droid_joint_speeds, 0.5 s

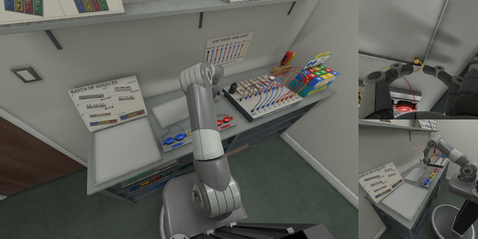R joints -1 56 -40 76 18 64 -1, 688 -283 872, 7 -10 -99, 49 -86 12, 21, tips 0 -23 158, 30 125 157, 0 21 160, -30 125 156. Torso joints 729. Base. Camera 14 139 1592, 61 -15 -78, -24 -97 0

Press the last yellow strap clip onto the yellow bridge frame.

[-0.01, 0.01, -0.01, 0.00, 0.00, 0.00, 0.03, 0.86, 0.000, 0.000, 0.000, 0.000, 0.000, 0.000, 0.000, 0.000, 0.000, 0.000, 0.000, 0.000, 0.000, 0.000, 0.000, 0.000]
